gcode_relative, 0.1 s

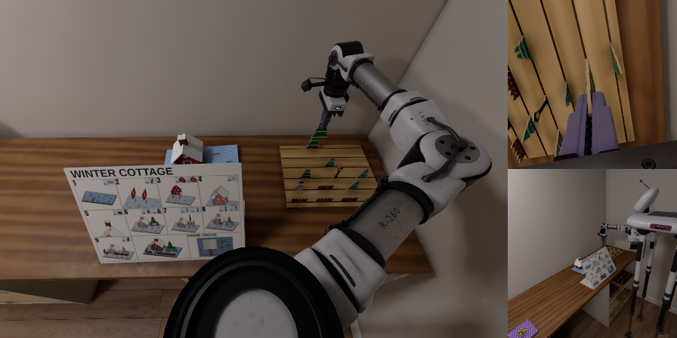R 809 -239 180, 0 -1 -100, 100 3 0, 3. Base. Head 0 53. Camera 244 0 665, 61 0 -80, 0 -100 0

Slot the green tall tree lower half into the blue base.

G91 G1 X-5.2 Y23.9 Z-1.7 A0.0 B0.0 C0.0 S0.2
